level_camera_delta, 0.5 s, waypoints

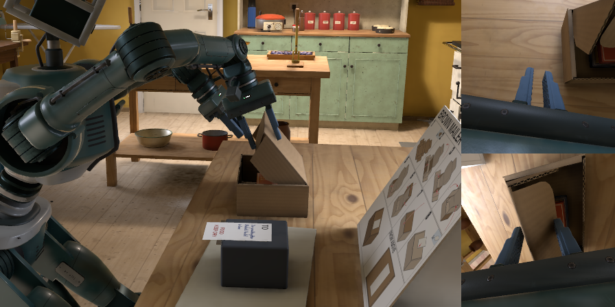R 78 345 1337, 38 92 -1, -92 38 4, 49. L 26 382 1562, 65 76 -2, -23 17 -96, 16. Base. Camera 500, 0 27 96, 100 -1 0

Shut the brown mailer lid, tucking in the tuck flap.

R481535500498501463499 L517464568527544540500 B500500500
